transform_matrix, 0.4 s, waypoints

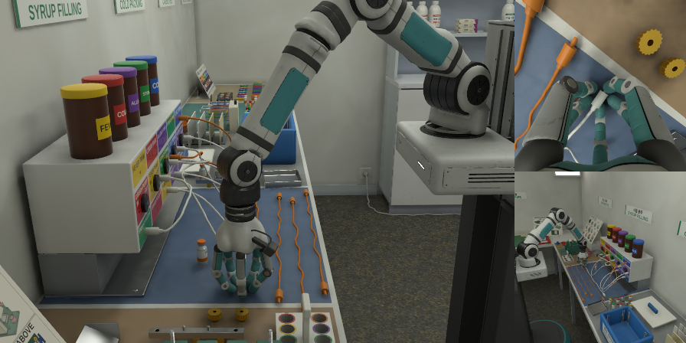R 551 279 815, 0 4 -100, 95 -30 -1, 26, tips 0 -21 146, 21 -7 146, 12 17 145, -13 18 146, -20 -7 145. Base. Camera 496 1192 1375, 2 -94 -33, -100 -2 -2
matrix: 0.299 0.954 0.002 0.551 0.953 -0.299 0.037 0.279 0.036 -0.009 -0.999 0.815; gripper: 0.026; thumb: 0.000 -0.021 0.146; index: 0.021 -0.007 0.146; middle: 0.012 0.017 0.145; ring: -0.013 0.018 0.146; little: -0.020 -0.007 0.145
base: 0.000 0.000 0.000

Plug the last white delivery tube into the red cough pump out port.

matrix: 0.299 0.954 -0.004 0.550 0.925 -0.289 0.248 0.277 0.235 -0.078 -0.969 0.821; gripper: 0.023; thumb: 0.000 -0.020 0.146; index: 0.019 -0.006 0.146; middle: 0.011 0.016 0.145; ring: -0.012 0.017 0.145; little: -0.018 -0.005 0.145
